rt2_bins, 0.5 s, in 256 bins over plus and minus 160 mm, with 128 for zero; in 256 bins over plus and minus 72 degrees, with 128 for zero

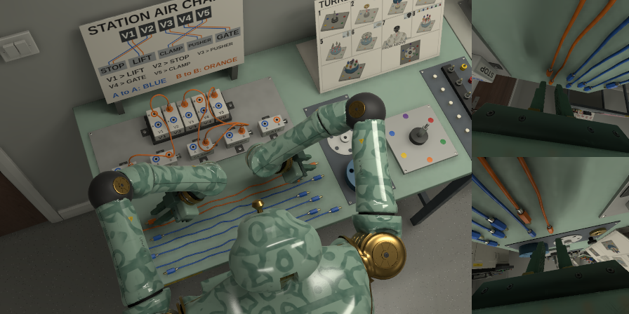R 413 -272 49, -1 -73 -68, 100 -1 0, 22. L 410 174 49, -1 73 -69, -100 -1 1, 19. Base. Camera -51 175 1461, 36 -17 -92, -36 -93 3

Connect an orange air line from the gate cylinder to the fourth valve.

0 128 128 127 128 128 128 205 128 128 126 128 128 128 212 128 128 128
